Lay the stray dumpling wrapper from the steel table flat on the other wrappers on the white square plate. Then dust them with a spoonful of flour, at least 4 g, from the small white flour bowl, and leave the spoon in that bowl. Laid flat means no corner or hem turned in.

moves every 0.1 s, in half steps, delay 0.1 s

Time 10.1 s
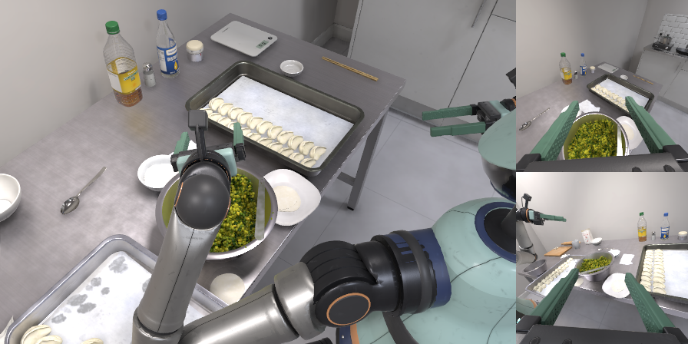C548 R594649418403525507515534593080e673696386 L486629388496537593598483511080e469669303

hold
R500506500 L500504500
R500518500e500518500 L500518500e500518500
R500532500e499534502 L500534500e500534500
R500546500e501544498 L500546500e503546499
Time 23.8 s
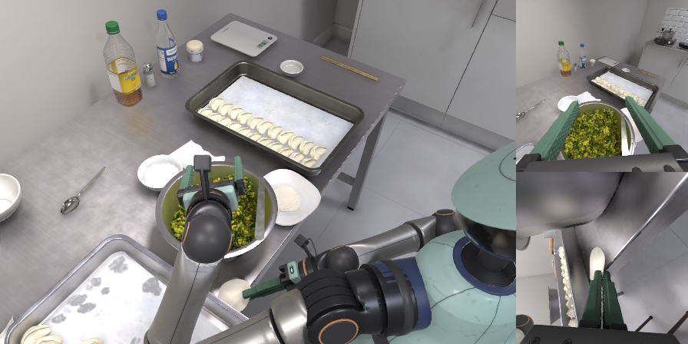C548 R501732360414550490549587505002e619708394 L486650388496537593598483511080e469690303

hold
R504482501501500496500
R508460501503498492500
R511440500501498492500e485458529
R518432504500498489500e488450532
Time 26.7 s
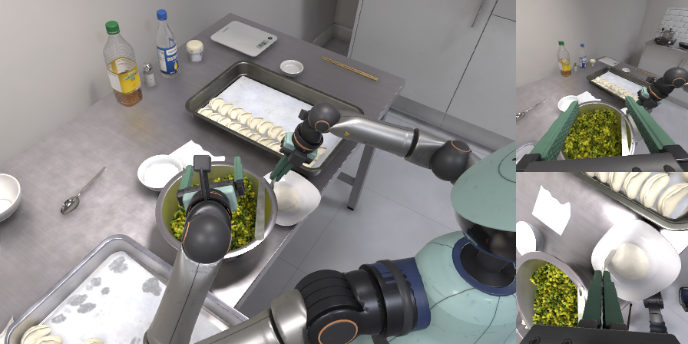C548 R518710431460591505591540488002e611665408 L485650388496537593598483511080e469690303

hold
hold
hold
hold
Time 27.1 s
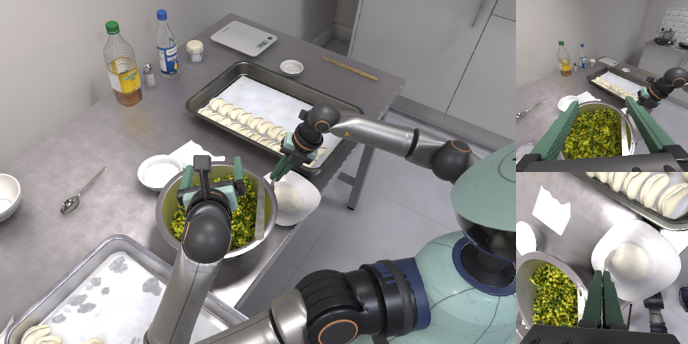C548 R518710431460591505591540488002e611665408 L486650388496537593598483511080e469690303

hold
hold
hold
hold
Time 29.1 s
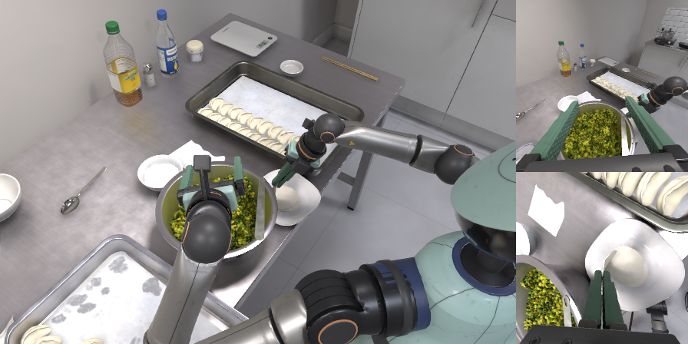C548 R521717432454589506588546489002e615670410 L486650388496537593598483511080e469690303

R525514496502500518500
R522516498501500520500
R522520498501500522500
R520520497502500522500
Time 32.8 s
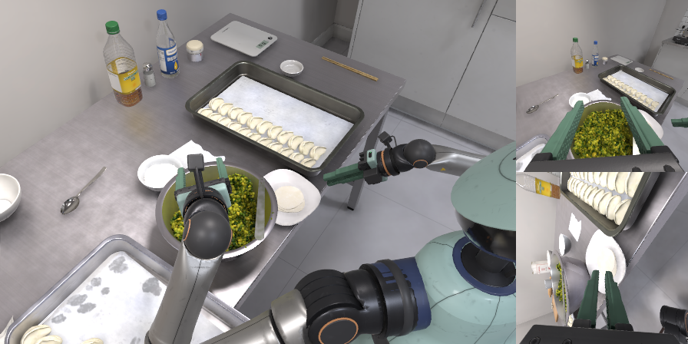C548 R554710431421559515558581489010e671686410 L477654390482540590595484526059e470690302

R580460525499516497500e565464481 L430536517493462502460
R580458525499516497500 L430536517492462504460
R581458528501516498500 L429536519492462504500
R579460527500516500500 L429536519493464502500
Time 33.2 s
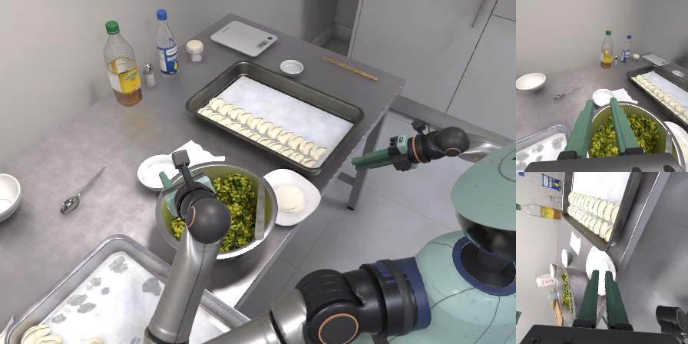C548 R572701437424560524557580481010e686679406 L461663394457545579584488553023e469687301

R579460527498516499500 L429538519493462502500
R579460527499514497500 L429540519493462502500
R578460527501514498500 L427544520491464501500
R566466522501514498500 L421548522491464501500
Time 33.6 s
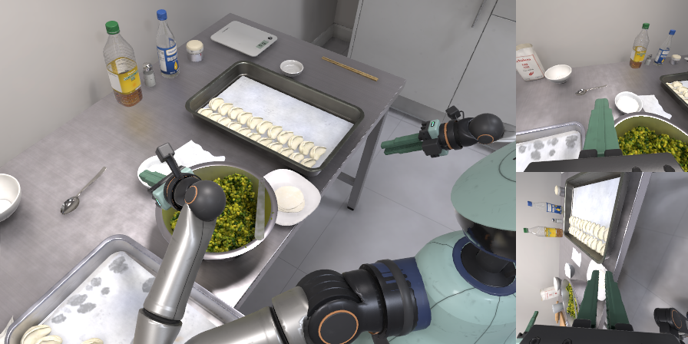C548 R590692444428561533555579474010e697674399 L446671399437548561566493575000e465678303

R551474517498510499500 L420554526493464502500
R528486510498506499500 L419560528494466500500
R511496504 L421564528494468498500
L422570531495472496500
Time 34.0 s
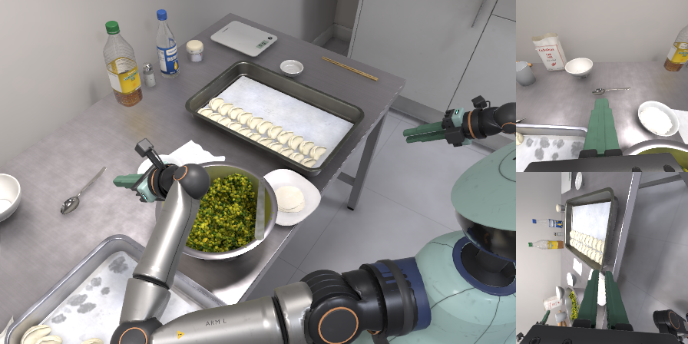C548 R601686447431562538554579470010e703671394 L428683404423551539544498590000e462665311

L428572533496478494500e500444570
L430576534498482493500e506448581
L434578533498484493500e515448593
L432576533498484493500e525454605
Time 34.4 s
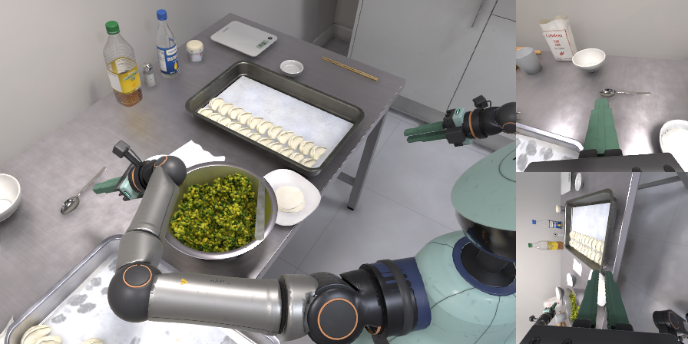C548 R601686447432562539554579470010e703671393 L412699411419554523527500596000e462651327

L437574532499486491500e532476610
L447560529500488494500e533496600
L461544524501492496500e528510579
L482524515501496496500
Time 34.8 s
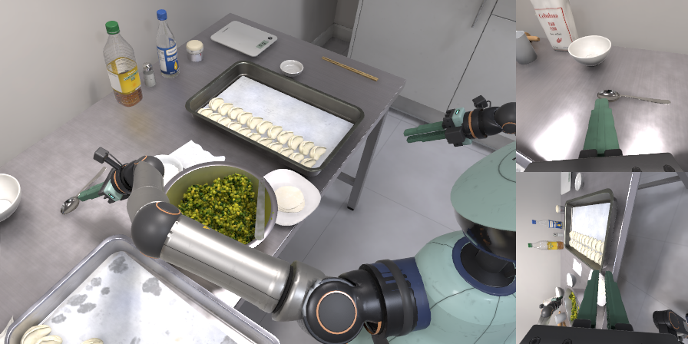C548 R601686448432562539554579470010e703671394 L398714417419558513516501599000e468646350

hold
hold
hold
hold
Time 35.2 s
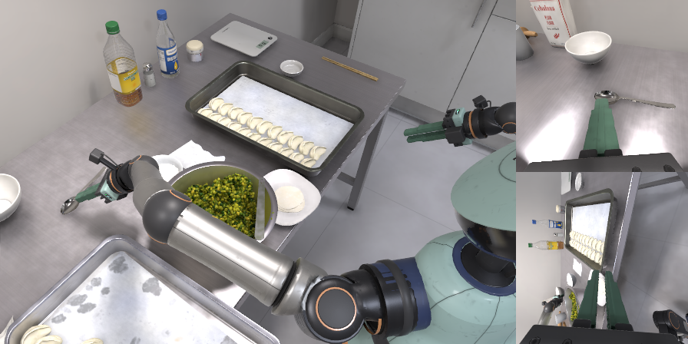C548 R601686447432562539554579470010e703671394 L396717419420559512515500599000e470647355

L498498499
L491490495499500502500
L485478488
L477468481500498504500
L471460474500498504500
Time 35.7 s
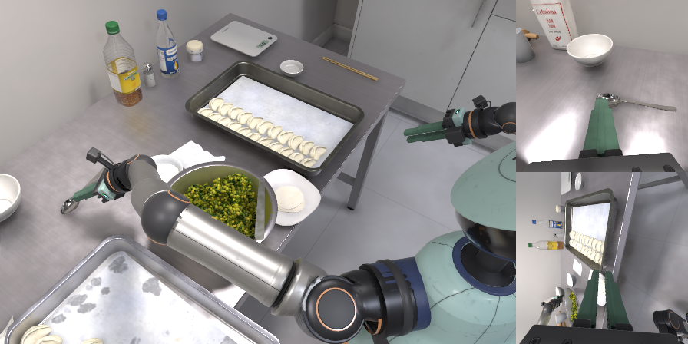C548 R601686448432562539554579470010e703671393 L394715418419558512515500599000e469646354

L465452468500498506500
L462446458500498506500
L460444451498498506500e483494447
L460446447498498506500e483500442
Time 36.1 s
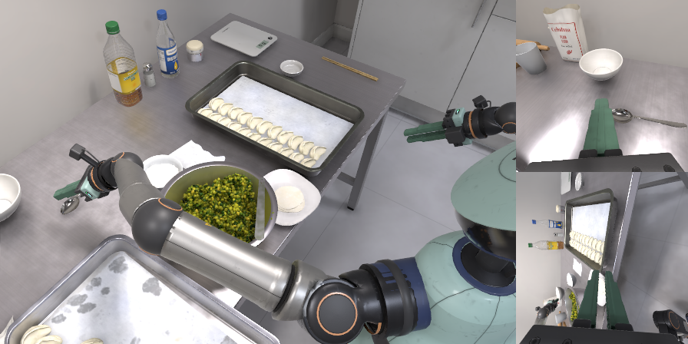C548 R601686448431562539554579470010e703671393 L387704411417555511513501599000e467643347

L460450440499498504500e485500443
L463454437499498504500e486506439
L466462436e487514438
L473474441497500501500e488526440
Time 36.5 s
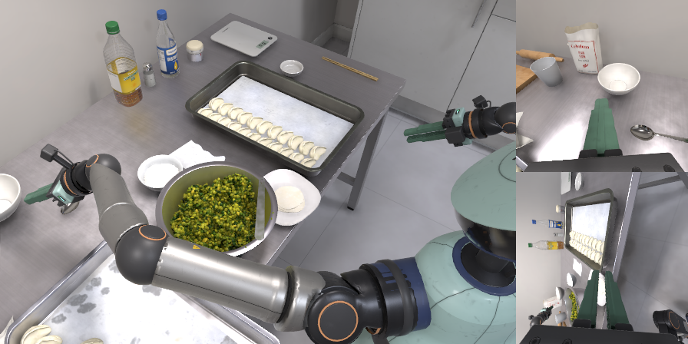C548 R601686447431562539554579470010e703671393 L378693398415552509512502599000e464643333

L478484445
L484492451499502497500
L490500462499504497500
L497508473499506497500
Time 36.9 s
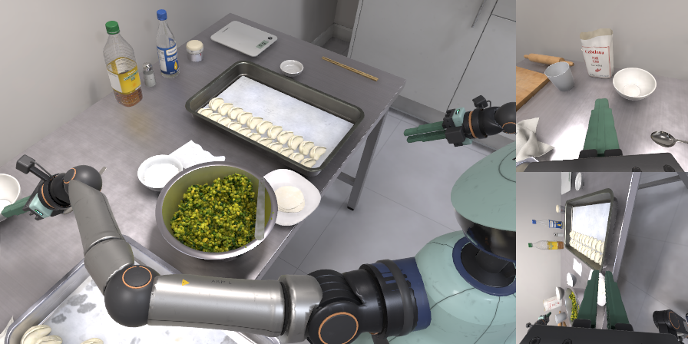C548 R601686447431562539554579470010e703671393 L373689386416553509513503599000e462650320

L504514489500508496500
L509516503500510496500
Re500502500 L515514516501512496500e501554496
L519512528501514496500e504558501
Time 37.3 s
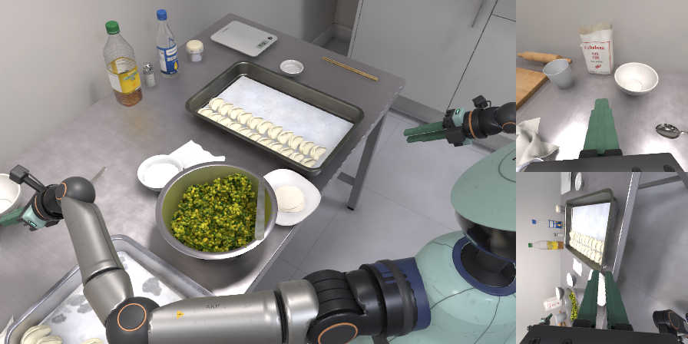C548 R601686447431562539554579470010e703671393 L374692383418556514519503598000e461662314

Re503494499 L523508541501516498500e503556514
L526504546502516501500e505554521
L527498548502516501500e505546525
R500500500 L526494550502514501500e507538528
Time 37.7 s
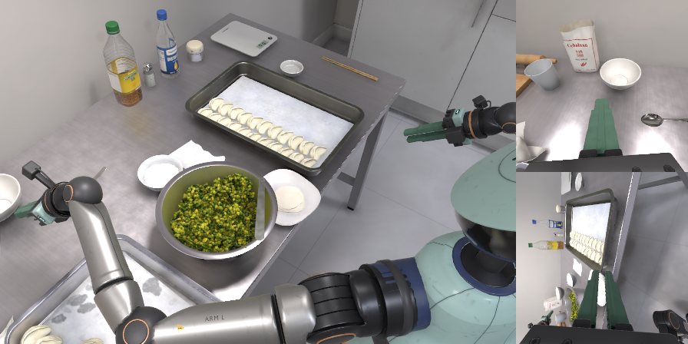C548 R601686448431562539554579470010e703670393 L379694391421557524530502595000e462674317

L526490550504514501500e506532530
L525484548504514501500e507526528
L523484541503512503500e505522525
L519486535501510503500e504516523
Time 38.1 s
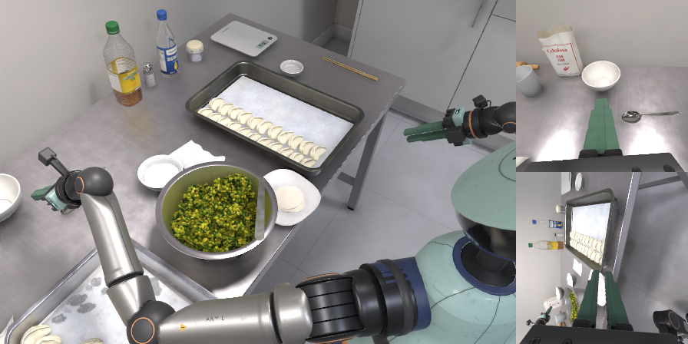C548 R601686447432562539554579470010e703670393 L385691402424556533540500591000e463681323

L516488527502508501500e504510518
L510490519502504501500
L507494511
hold
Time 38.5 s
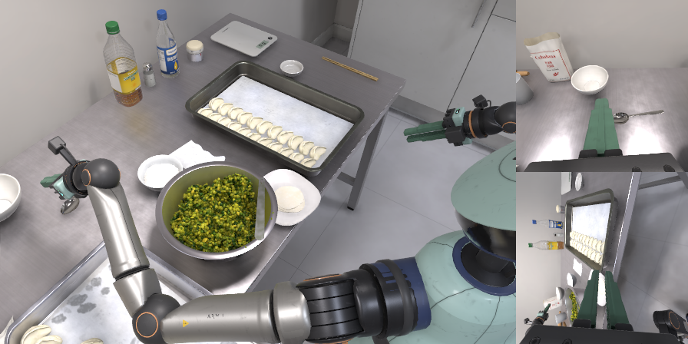C548 R601686448431562539554579470010e703670393 L388689408426555538545500589000e464684327

hold
L499504502
L497522509500496500500e502504505
L496544518499490497500e502502518
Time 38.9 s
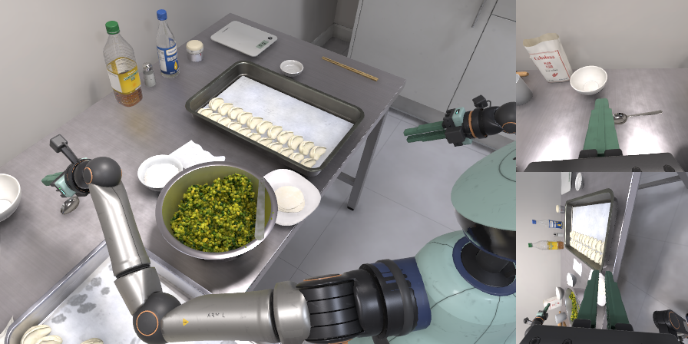C548 R601686447432562539554579470010e703670393 L389689408426555538546500589000e464684328

L492568527500484496500e505504532
L491584535500480496500e508504548
L492590538498480495500e513504558
L492590538498480495500e519506569
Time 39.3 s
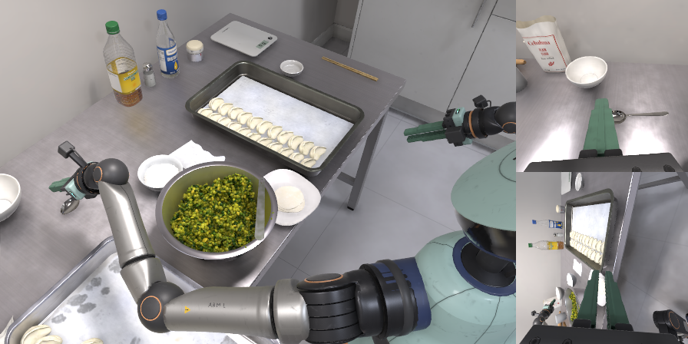C548 R601686447432562539554579470010e703670393 L387703414423557529535500594000e465685335

L493590536500480496500e521500576
L492584533499480497500e528492581
L492564523499486497500e527490565
L493546512e519496541
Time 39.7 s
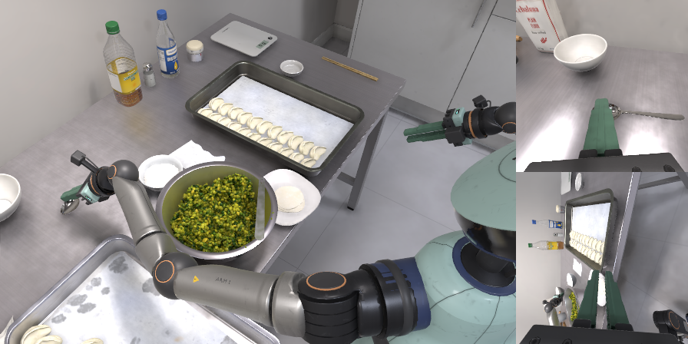C548 R601686448432562539554579470010e703670393 L385722422422560517521500598000e470684352

L494534504500498500500e514500525
L495526502e511498517
L496522500
L496520500
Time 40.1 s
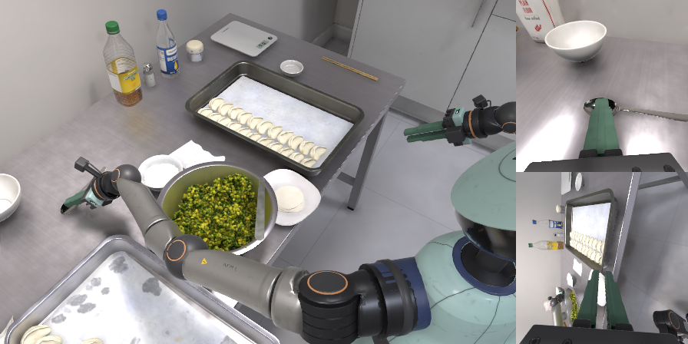C548 R601686448432562539554579470010e703670393 L384730423421560514518500598000e474684359

L497514501
hold
hold
hold
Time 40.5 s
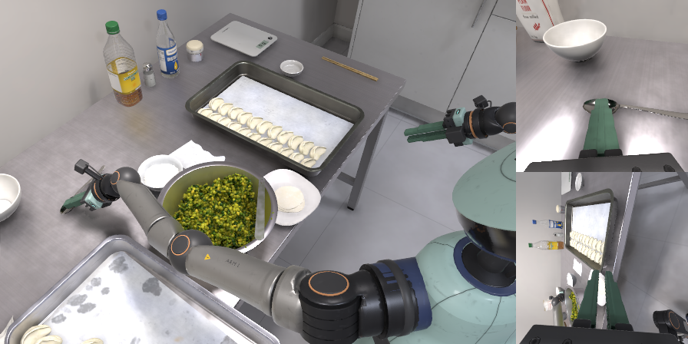C548 R601686447431562539554579470010e703670393 L383731424421559514518500598000e475684361

L500510494499510497500
L500510487499520497500e467504434
L501512479499526497500e461496422
L504512478499530497500
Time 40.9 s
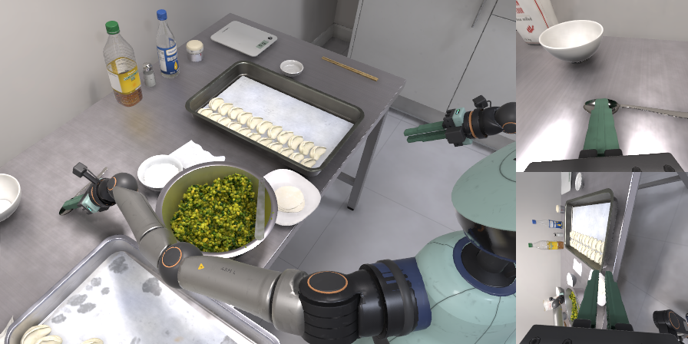C548 R601686447431562539554579470010e703670393 L383731422422559522527500596000e471684354

L503512480497532497500
L503512480497532497500
L505512481499532497500
L504512478497530497500
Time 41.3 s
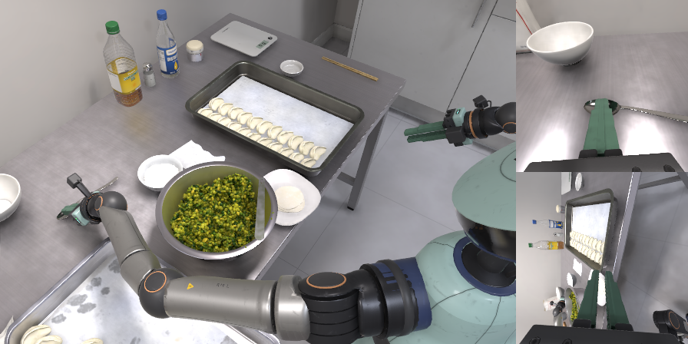C548 R601686447431562539554579470010e703670393 L383731419430559540549500587000e465682339

L504514478497530497500
L505514481497532497500
L504514478497532497500
L503514480497532497500
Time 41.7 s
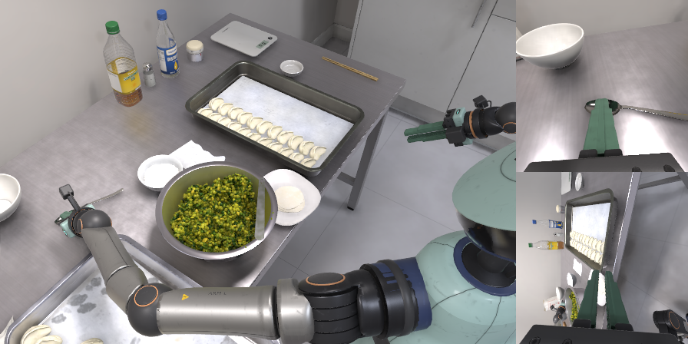C548 R601686447431562539554579470010e703670393 L384731414441560554568500574000e463678329

L505514481497532497500
L505514481496532499500
L505512481496532499500
L507512481497534497500
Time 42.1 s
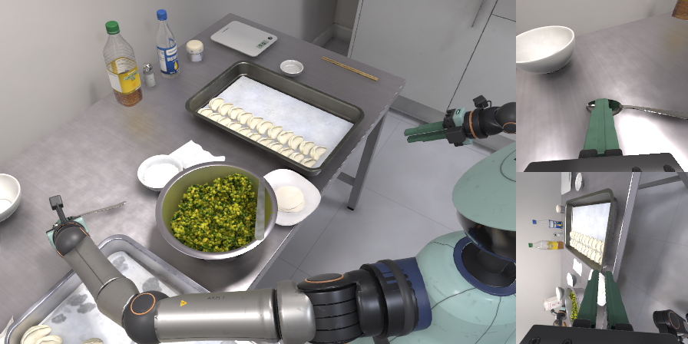C548 R601686447431562539554579470010e703670393 L384731410454560565582501557000e462676325

L506512483499534497500
L506512485498532499500
L507512492498520499500
hold
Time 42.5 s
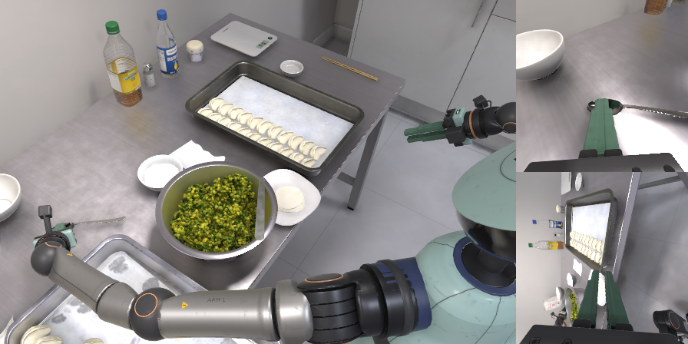C548 R601686447431562539554579470010e703670393 L384731406470560574593500537000e463680328

L505512498
hold
L505508498
L505494498
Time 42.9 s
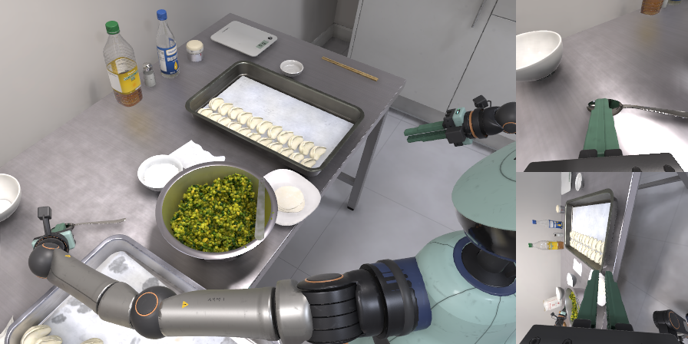C548 R601686447431562539554579470010e703670393 L384731406471560574593500536000e464681329

L504476500496500499524
L504462500499490497500
L511468500499478497500
L516484502497472497500
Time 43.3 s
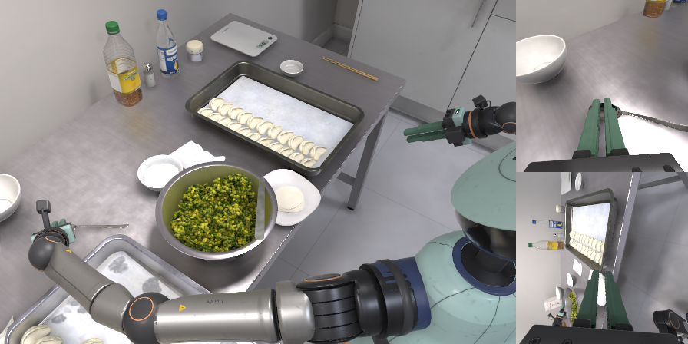C548 R601686448432562539554579470010e703670393 L385726406467562572591500542011e462677324

L518496503497470497500
L516500504500468496500
L516500504501468496500
L516500502500468496500
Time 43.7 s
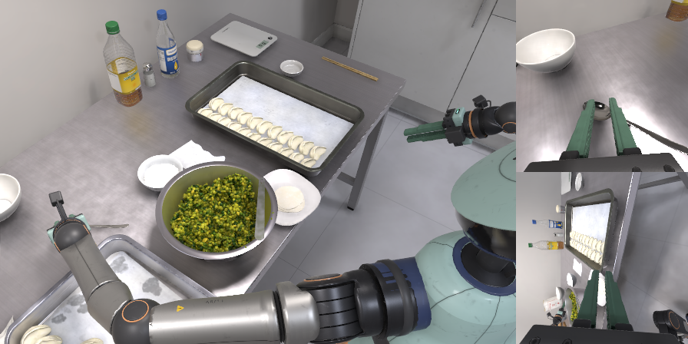C548 R601686447432562539554579470010e703670393 L389725406454564562579499561024e461668317

L515498501499466497500
L515500501499464497500
L516498504499462497500
L516498502499460497500
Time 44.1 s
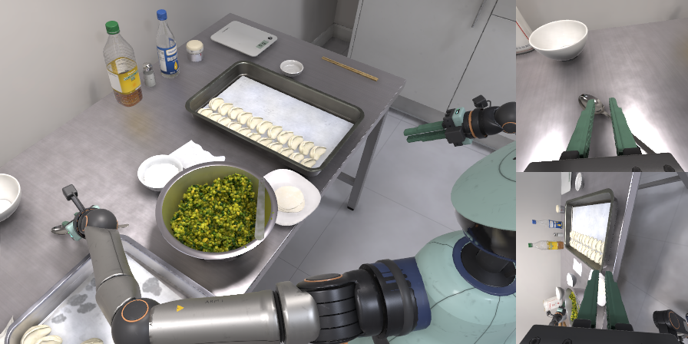C548 R601686447432562539554579470010e703670393 L393725407441565548562498579024e461667317

L516498502499462497500
L516498502499462497500
L516498502499462497500
L518498503499462497500
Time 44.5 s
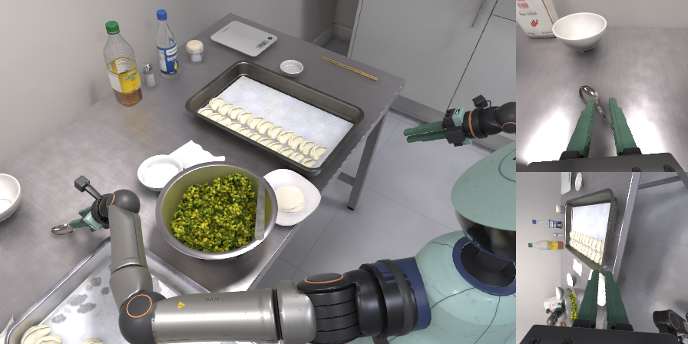C548 R601686447432562539554579470010e703670393 L396724408431567528536498593024e462673323

L517500500497462497500
L518500503497462497500
L518500503499462497500
L519500501499462497500
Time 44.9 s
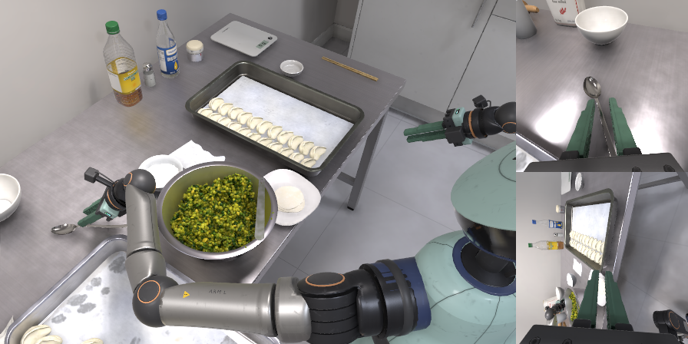C548 R601686448432562539554579470010e703670393 L400724408428569507508499600024e464680334

L519500501497462497500e518504560
L518500503497466497500e517494558
L510498502498480499500
hold
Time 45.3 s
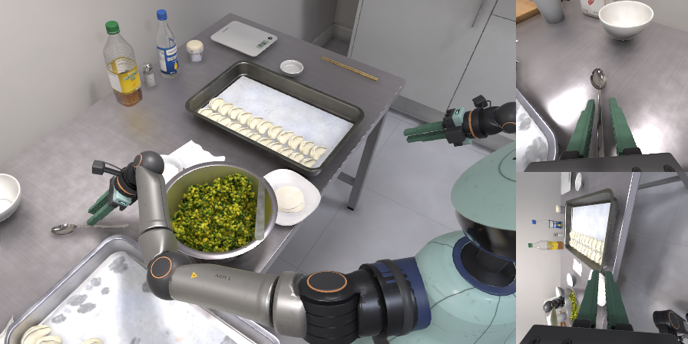C548 R601686448432562539554579470010e703670393 L404724408430570487482500598024e468681347

hold
L500500500
L500502500498500499493
L499506497489502500500e502494511
L499512497480504501500
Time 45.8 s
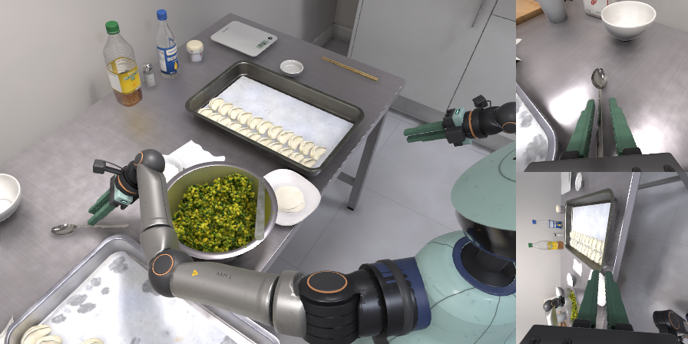C548 R601686447432562539554579470010e703670393 L404724408430570486481501598024e468681349

L501516498475506499500e510492529
L501520496475506499500e512494532
L500520496483502500500e511496523
L500524496e505500510
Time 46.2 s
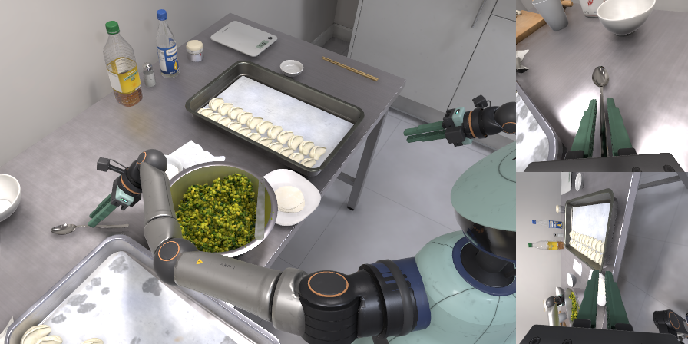C548 R601686448432562539554579470010e703670394 L404727407429567477485518597017e470680354

L500522496e500502500
L501518496e500500496
L501510498500502500500
hold
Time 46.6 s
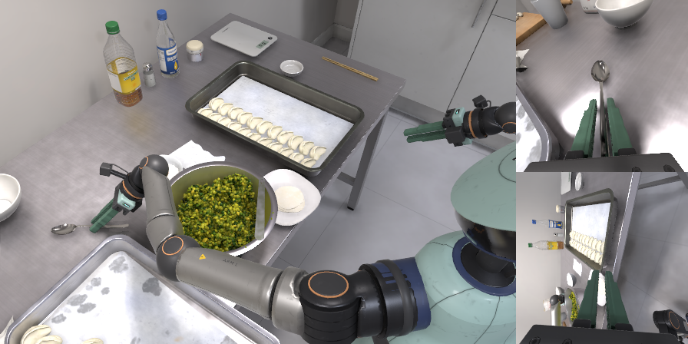C548 R601686447432562539554579470010e703670393 L404731406429566475485520597017e471680355

hold
L500506500498500499483
L500504500
hold
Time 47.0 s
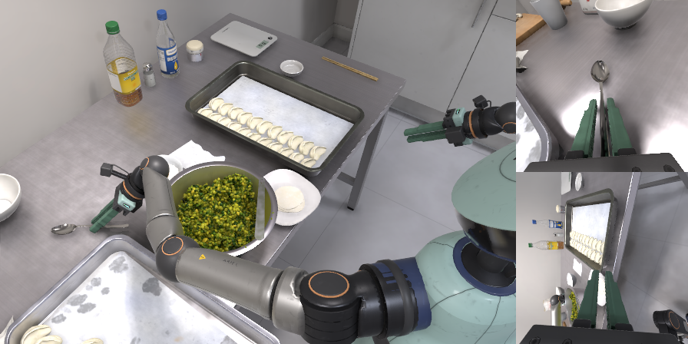C548 R601686447431562539554579470010e703670393 L404731407429566476485520597015e471680355

hold
L501502498
hold
hold
L499480502505500498500
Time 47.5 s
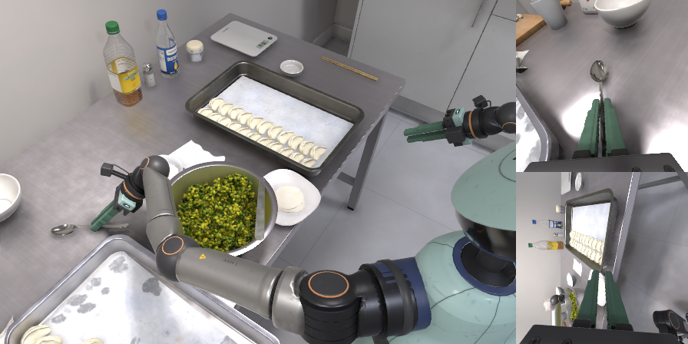C548 R601686447432562539554579470010e703670393 L404731407429566475485521597008e471680355

L500458506510500495500
L507438515515500495500
L521434529517502494500
L542448548515504493500
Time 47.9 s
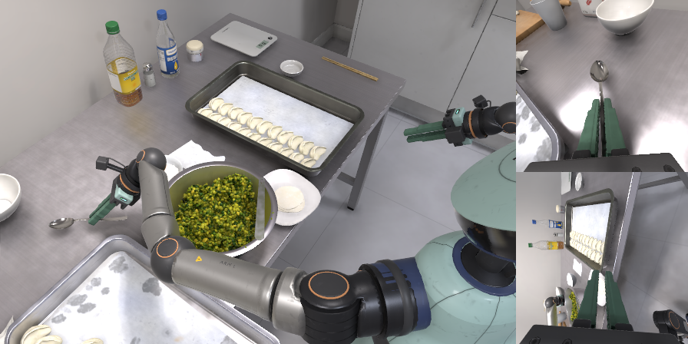C548 R601686447432562539554579470010e703670393 L405724408431569480486515598007e469676353

L561468561511504493500
L571480569508504495500
L572482569508504495500
L572482569508506495500e523486547
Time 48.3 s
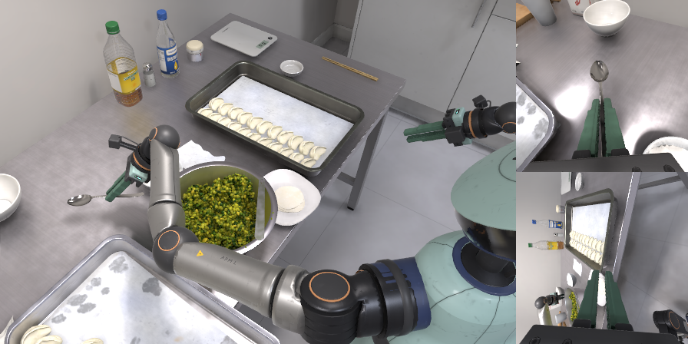C548 R601686448432562539554579470010e703670393 L417715421434574489490506599007e470674357

L572484569508506495500e526484546
L573484568508504495500e531488548
L574484564507504492500
L579482557506504485500
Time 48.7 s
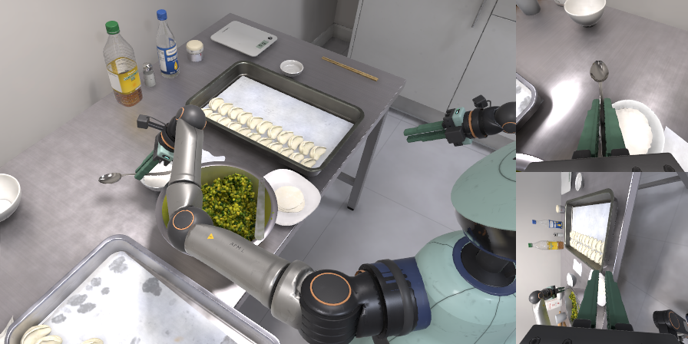C548 R601686448432562539554579470010e703670393 L433712436437577496493500600007e476672367

L584482548506504479500
L589482537505502474500
L587484524502500471500
L571488516502500473500
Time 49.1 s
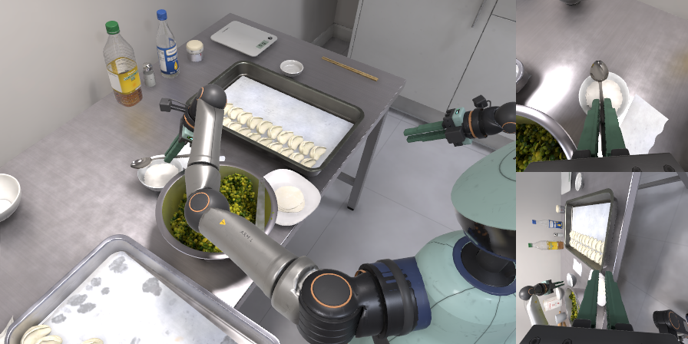C548 R601686448432562539554579470010e703670393 L451708447449586501495496600007e483669376

L550492510501500479500
L524496505500500489500
L508498501
hold
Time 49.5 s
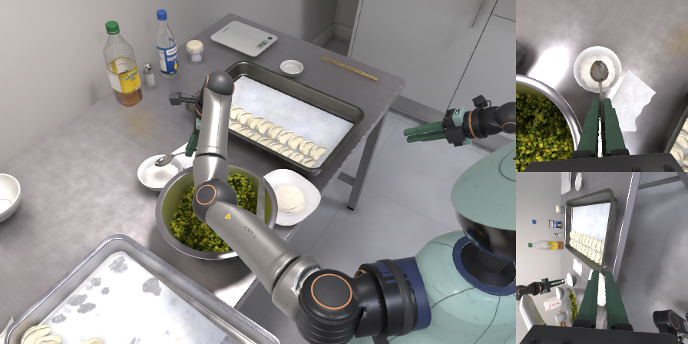C548 R601686447432562539554579470010e703670393 L463706449463593501495496600007e487667379

hold
hold
hold
L504498500502498488500
L510494497506498477500
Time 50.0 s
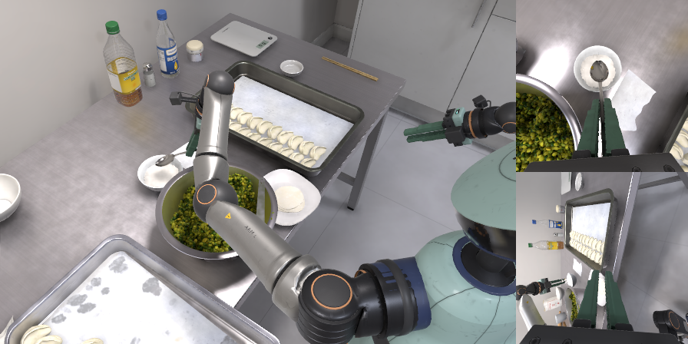C548 R601686448432562539554579470010e703670393 L463706449463593501495497600008e487667379

L510490495507496469500
L510492495506496466500
L507500498506496466500
L501510498505498470500
